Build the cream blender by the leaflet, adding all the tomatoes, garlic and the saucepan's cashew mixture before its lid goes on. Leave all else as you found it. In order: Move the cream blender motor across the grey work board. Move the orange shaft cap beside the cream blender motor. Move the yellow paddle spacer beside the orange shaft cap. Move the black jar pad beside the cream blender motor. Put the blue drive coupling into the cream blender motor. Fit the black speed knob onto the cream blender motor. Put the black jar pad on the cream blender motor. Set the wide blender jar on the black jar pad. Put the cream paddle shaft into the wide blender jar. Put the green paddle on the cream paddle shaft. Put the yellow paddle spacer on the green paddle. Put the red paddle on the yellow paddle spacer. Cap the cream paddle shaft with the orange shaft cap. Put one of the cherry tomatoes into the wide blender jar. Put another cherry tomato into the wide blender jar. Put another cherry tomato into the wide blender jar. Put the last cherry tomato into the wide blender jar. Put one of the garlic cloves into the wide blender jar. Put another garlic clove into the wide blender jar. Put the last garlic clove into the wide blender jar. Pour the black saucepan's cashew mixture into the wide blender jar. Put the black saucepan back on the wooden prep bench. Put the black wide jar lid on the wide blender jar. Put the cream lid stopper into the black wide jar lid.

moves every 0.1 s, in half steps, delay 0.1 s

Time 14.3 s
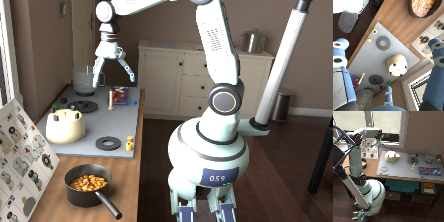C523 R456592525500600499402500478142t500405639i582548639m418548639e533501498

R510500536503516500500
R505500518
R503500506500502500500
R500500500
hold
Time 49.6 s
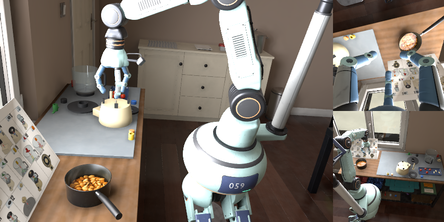C523 R469591491501600500438501422060t500462647i533519647m467519647e550502480

B530535509
B529534508
R500500500 B526531507
B523527507
B520522506
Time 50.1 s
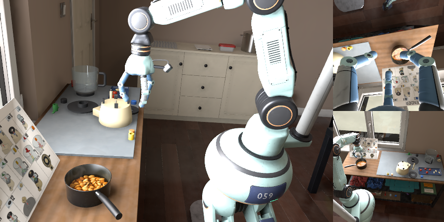C523 R489591478501600500440501420060t500462647i533519647m467519647e572502468

B515517504
B510512502
hold
B500502501
B499503501
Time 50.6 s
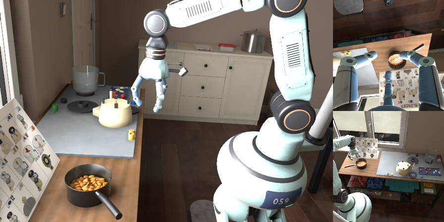C523 R501591470501600500441501419060t500462647i533519647m467519647e582502462

B498507502
B498510503
B497514504
B496517504
B495519504
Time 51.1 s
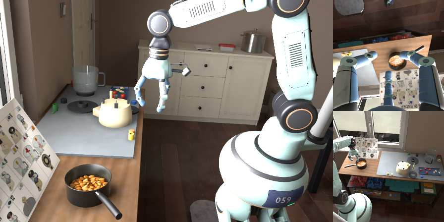C523 R504591471501600500442501418060t500462647i533519647m467519647e586502464

B494522505
B493524506
B493527507
B493529508
B492531508
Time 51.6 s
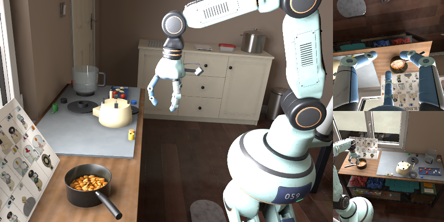C523 R515591476501600500444501417060t500462647i533519647m467519647e596502470

B491533508
B490534509
B490536509
B490537509
B490538510
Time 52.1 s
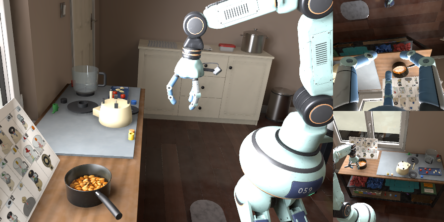C523 R531591482501600500446501416060t500462647i533519647m467519647e612502479

B490539510
B489539510
B489539510
B489539510
B490539510
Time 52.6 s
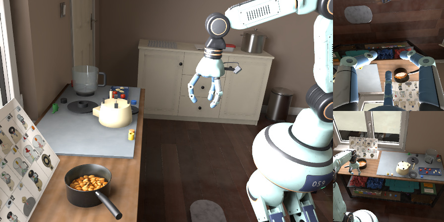C523 R549591490501600500450501414060t500462647i533519647m467519647e631502490

B490539510
B490538509
B490537509
B490535509
B491534509
